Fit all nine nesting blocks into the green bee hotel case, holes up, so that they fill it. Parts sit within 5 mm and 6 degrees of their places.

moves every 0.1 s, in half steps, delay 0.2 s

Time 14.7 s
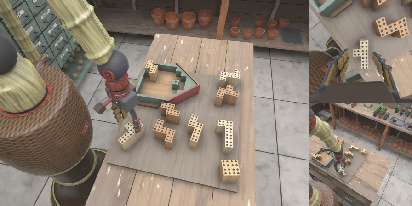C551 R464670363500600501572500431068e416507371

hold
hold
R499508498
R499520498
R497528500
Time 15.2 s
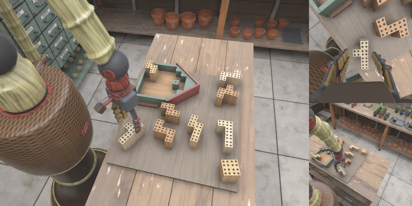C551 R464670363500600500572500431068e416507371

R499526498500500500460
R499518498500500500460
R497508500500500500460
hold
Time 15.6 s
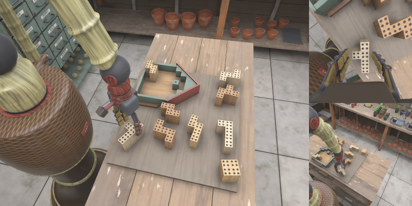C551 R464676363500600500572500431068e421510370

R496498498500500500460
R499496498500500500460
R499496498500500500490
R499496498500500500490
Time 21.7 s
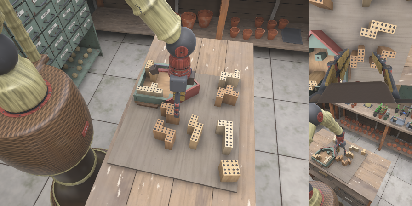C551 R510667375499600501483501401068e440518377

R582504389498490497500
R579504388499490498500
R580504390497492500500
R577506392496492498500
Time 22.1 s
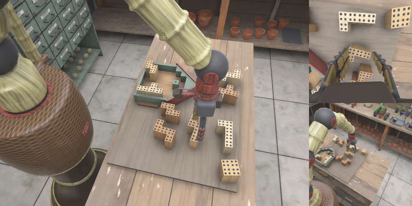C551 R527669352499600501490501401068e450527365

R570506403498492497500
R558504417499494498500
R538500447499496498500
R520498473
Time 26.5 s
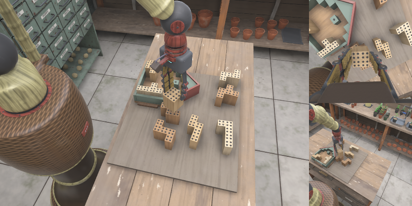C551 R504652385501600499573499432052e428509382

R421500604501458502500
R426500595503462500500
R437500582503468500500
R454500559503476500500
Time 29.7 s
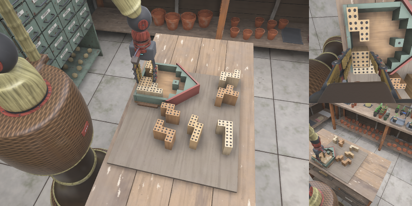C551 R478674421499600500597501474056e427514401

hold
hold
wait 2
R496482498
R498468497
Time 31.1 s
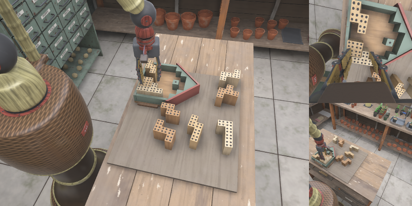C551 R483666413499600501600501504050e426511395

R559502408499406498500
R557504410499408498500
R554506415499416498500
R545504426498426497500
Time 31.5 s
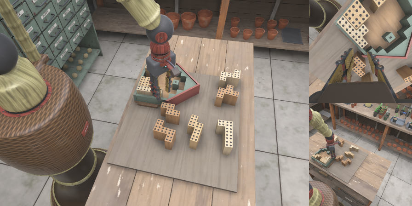C551 R496668394499600501577500564042e433514386

R532502449498446497500
R517498470499468498500
R506498485499486498500
R502496496
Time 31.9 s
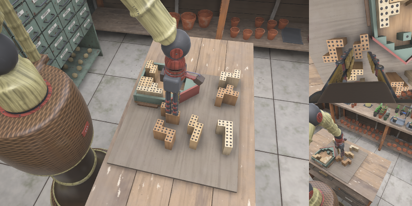C551 R506670379499600501534500594042e439518379

hold
hold
R496508498500500500500
R496520498
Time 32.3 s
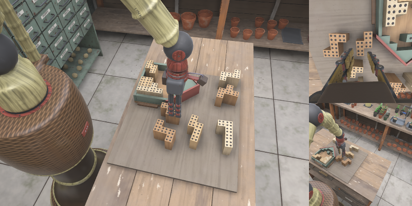C551 R507670377500600500528500596042e440518379

R498530497
R499530498500500500460
R497520500500500500460
R497508500500500500460
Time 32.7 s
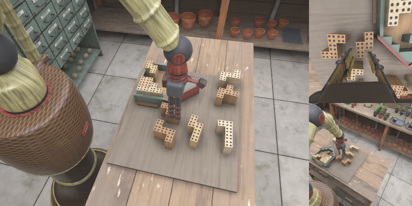C551 R507674377499600500528500596042e442521378

hold
hold
R496496498502500499465
hold
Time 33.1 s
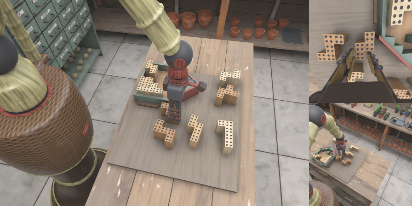C551 R507677377499600500528500596035e444523378

hold
hold
R499482498
R499464498
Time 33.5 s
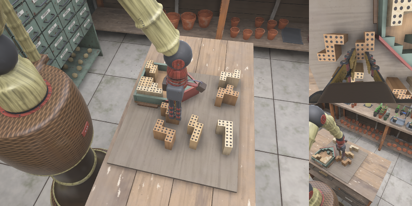C551 R507677377499600501528500596025e444523378

R499432498
R496410501
R495404514
R492418533498498501500
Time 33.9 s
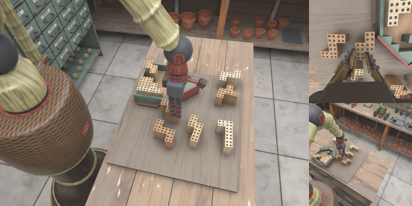C551 R507671377499600501528500596025e440519378

R492446569
R488472601
R483492620
R482498629503498500500
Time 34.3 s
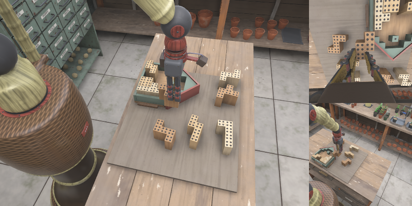C551 R506654385500600500527500596025e430511382

R481500632
R480502630
R481502622
R483502608503498500500
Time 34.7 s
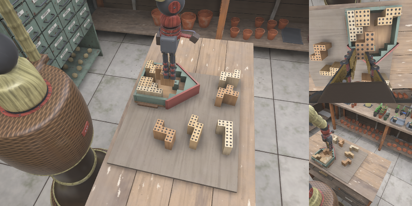C551 R503654412499600499526501596025e429511394

R489502578
R492502546
R498500517
hold
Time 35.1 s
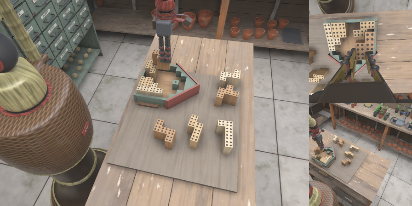C551 R500655434499600499525501597025e429513404

R498496497502500499500
R497496500
hold
hold
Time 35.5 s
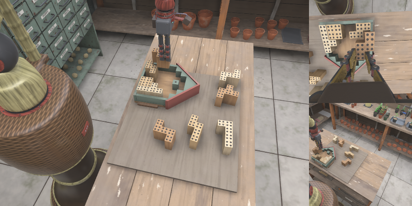C551 R500656437499600500526500597025e429513405

R498502497
R498508497
R496512498
R497512500
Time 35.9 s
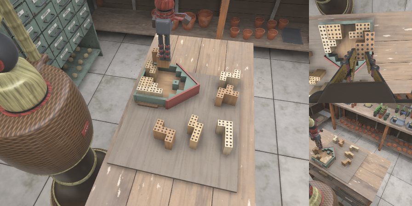C551 R500656437500600500525500597025e429514405

R496514498
R496516498
R496528498
R497540500
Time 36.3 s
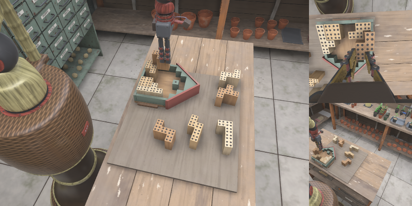C551 R500660437500600500525500597025e431515406

R497546500
R497542500
R496532498
R496522498500500500510
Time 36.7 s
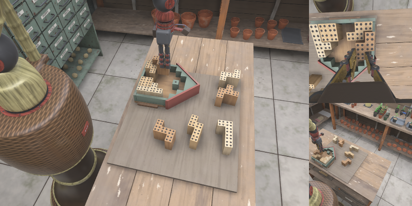C551 R499668437499600500525500597025e435519408

R496510498
hold
R499496498
hold
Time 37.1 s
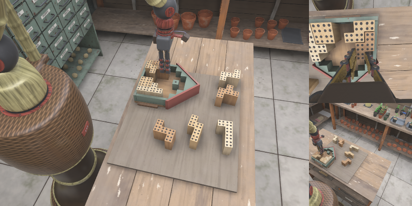C551 R499674437499600500525501597025e438523409

hold
hold
hold
hold
R496484498502500499532
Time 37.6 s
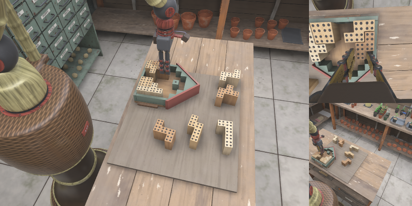C551 R499674437499600500525500597036e438523409

R498468497
R505456494
R515456486
R540474470498504501500
R567492452498506501500
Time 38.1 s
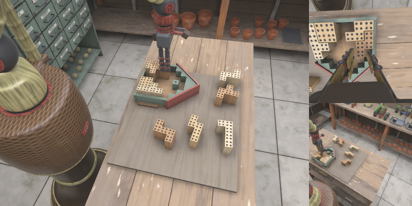C551 R500669437500600501526500597039e436520408

R593504438500508500500
R604506429500508500500
R606506425499508498500
R606504425499508498500
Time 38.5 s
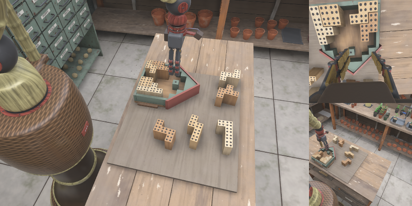C551 R513667428499600500529500596068e442523403

R606504425500508497500
R605504426500508497500
R592506436499508498500
R576506448498506497500
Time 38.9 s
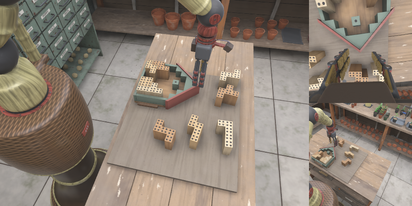C551 R536669412498600500535500594068e455533396

R546502468499504496500
R521498484
R502496493
R498496497
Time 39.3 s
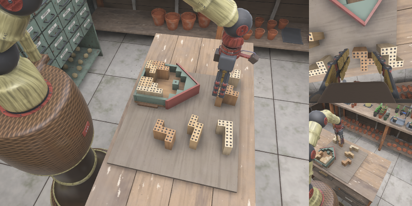C551 R553671401499600500539500592068e464542391

hold
hold
R497508500
R497518500
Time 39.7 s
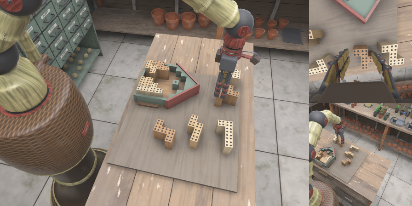C551 R553671401500600500539500592068e464543390

R496528498
R499528498500500500460
R496520498500500500460
R497506500500500500460
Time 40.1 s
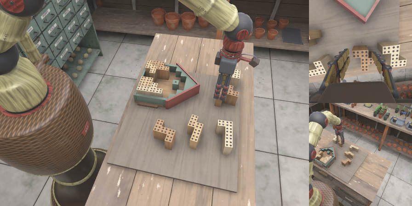C551 R553675401500600500539500592068e466545391

hold
hold
R499496498500500500460
R499496498500500500460
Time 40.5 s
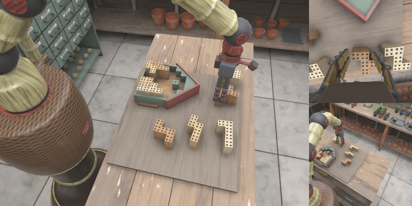C551 R553678401499600500539500592064e467547391

R499496498500500500490
R498496497500500500490
R498496497500500500490
hold
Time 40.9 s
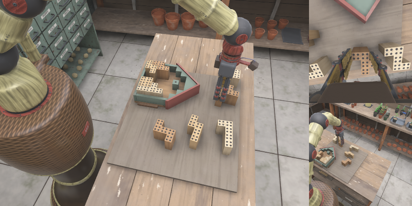C551 R553678401499600500539500592052e467547391

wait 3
R496496498
hold
hold
R490486500500512500500
R483472500500526500500
R471446504500548497500
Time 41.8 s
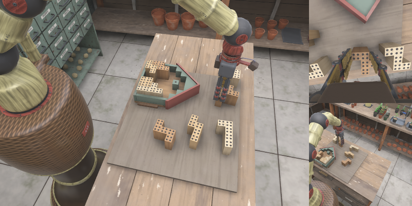C551 R553678401499600500539500592052e467547391

R459426506500568500500
R450412507500584500500
R446416508501592502500
R446434508501596502500
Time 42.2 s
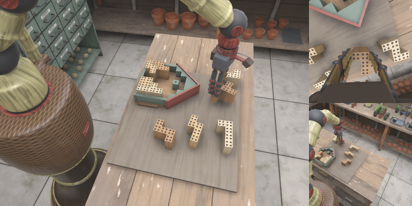C551 R548669402500600500567500575052e461538391

R447454510500596503500
R447476510500594503500
R447490510501594502500
R444498509501596502500
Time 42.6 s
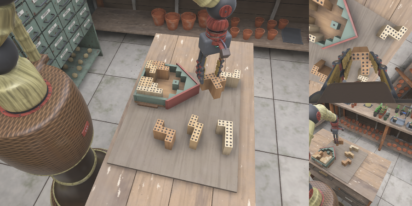C551 R537655404500600500599500516052e450526391

R444498509500596500500
R446498508500596500500
R444498509501596502500
R446498508501594502500
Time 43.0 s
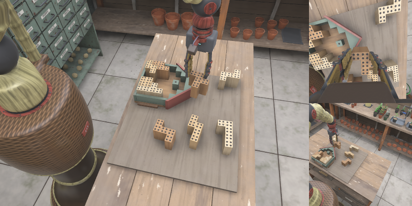C551 R527654406500600500586500449052e443520392

R446498508500594500500
R447500510500594500500
R450498510501590502500
R458498507501574502500
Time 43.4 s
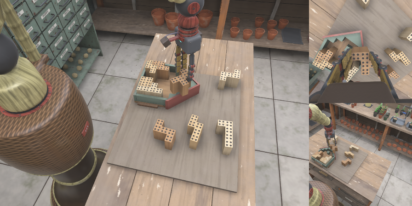C551 R516655408500600500533500406052e437516393

R467498502500554503500
R483498500500530500500
R493498500500512500500
R497498500
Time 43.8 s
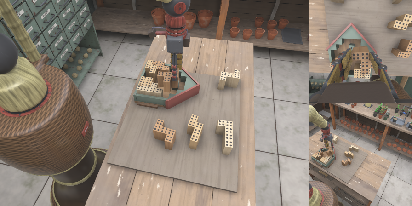C551 R507655410500600500480500402052e432513393

R499498498
hold
R496498498
hold
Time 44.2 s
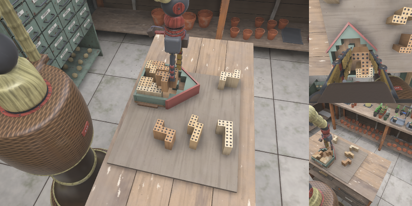C551 R507656411500600500475500403052e432513393

hold
R499496498
hold
hold
hold
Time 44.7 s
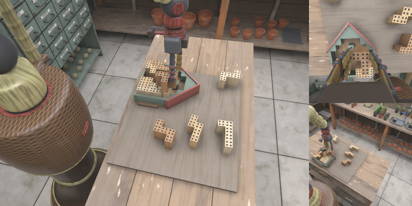C551 R506656410500600500475500403052e432513393

R497500500
R497506500
R497510500
R499512498
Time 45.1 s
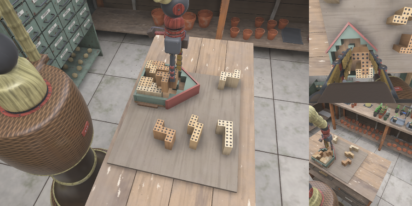C551 R506657411500600500475500403052e432513394

R498514497
R496518498
R496528498
R497540500
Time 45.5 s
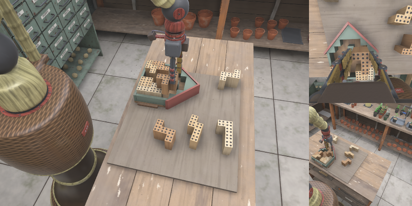C551 R507661411499600500475500403052e434515394

R496546498
R497542500
R498532497
R496522498500500500510
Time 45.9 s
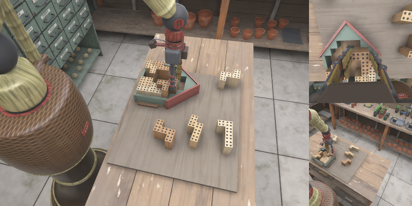C551 R506670411499600500475500403052e438519395

R496510498
hold
R499498498
Re515498504
